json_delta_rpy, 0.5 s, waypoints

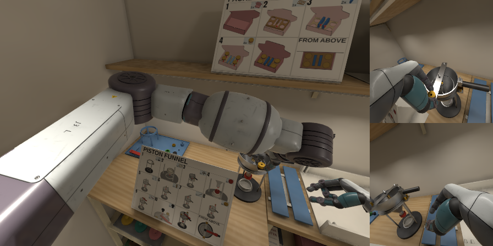R 518 -446 175, 27 71 -65, 93 -36 0, 10, tips 21 37 153, 23 80 154, 8 54 93. L 568 -246 268, 15 -20 -97, -83 -56 -1, 11, tips 22 -34 154, 24 -76 156, 8 -54 93. Base. Camera 139 9 695, 85 9 -52, 10 -99 0

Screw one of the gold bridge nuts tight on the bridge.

{"right": {"position": {"x": 0.5, "y": 0.0, "z": 0.7}, "thumb": {"thumb_x": 0.1, "thumb_y": -0.2, "thumb_z": 0.0}, "index": {"index_x": -0.5, "index_y": -0.2, "index_z": 0.8}, "middle": {"middle_x": -0.1, "middle_y": 0.1, "middle_z": 0.2}}, "left": {"rotation": {"roll": -0.1, "pitch": 0.0, "yaw": -28.9}, "grip": 0.00, "thumb": {"thumb_x": 0.1, "thumb_y": -11.0, "thumb_z": -2.1}, "index": {"index_x": 1.5, "index_y": 9.3, "index_z": -4.0}, "middle": {"middle_x": 0.2, "middle_y": 0.1, "middle_z": -5.8}}, "base": {"forward": 0.0, "left": 0.1, "turn_left": 0.0}}
